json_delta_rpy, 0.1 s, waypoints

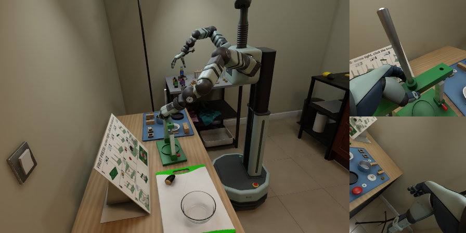R 465 -232 1158, 6 10 -99, 98 17 8, 81, tips 13 -10 103, 18 89 104, 3 90 105, -11 90 102. L 575 453 1067, 9 -52 -85, -99 -16 -1, 26, tips 14 -18 104, 22 -56 105, 8 -56 105, -8 -36 47. Base. Camera 542 1376 1529, -1 -89 -45, -100 4 -7

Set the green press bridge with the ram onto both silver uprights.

{"right": {"position": {"x": -0.3, "y": -0.3, "z": 0.1}, "rotation": {"roll": 0.1, "pitch": 0.0, "yaw": 0.0}}, "left": {"position": {"x": 0.9, "y": 0.2, "z": 0.4}, "rotation": {"roll": 0.1, "pitch": 1.2, "yaw": 1.3}, "grip": 0.14, "thumb": {"thumb_x": 4.3, "thumb_y": -38.1, "thumb_z": -17.0}, "index": {"index_x": -3.6, "index_y": 17.7, "index_z": -6.1}, "middle": {"middle_x": -3.1, "middle_y": 17.7, "middle_z": -9.0}, "ring": {"ring_x": 0.1, "ring_y": 0.7, "ring_z": 0.7}}, "base": {"forward": -0.2, "left": 0.1, "turn_left": 0.0}}
